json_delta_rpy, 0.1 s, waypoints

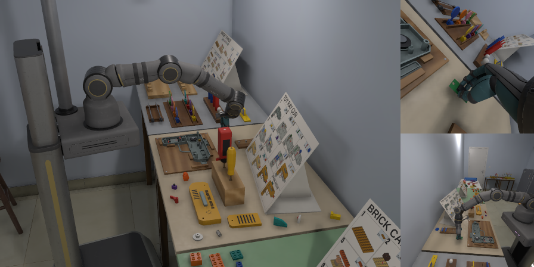R 587 21 35, 0 0 -100, 14 99 0, 10, tips 13 27 104, 20 49 105, 5 49 105. Base. Camera -127 -1506 901, 32 83 -46, 93 -37 -1

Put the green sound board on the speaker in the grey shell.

{"arm": {"position": {"x": -19.8, "y": -2.1, "z": 20.5}, "rotation": {"roll": 0.0, "pitch": 0.1, "yaw": 0.0}, "grip": 0.00, "thumb": {"thumb_x": 0.8, "thumb_y": 10.8, "thumb_z": -3.0}, "index": {"index_x": -0.9, "index_y": -4.6, "index_z": -1.5}, "middle": {"middle_x": 0.1, "middle_y": -5.7, "middle_z": -3.0}}}
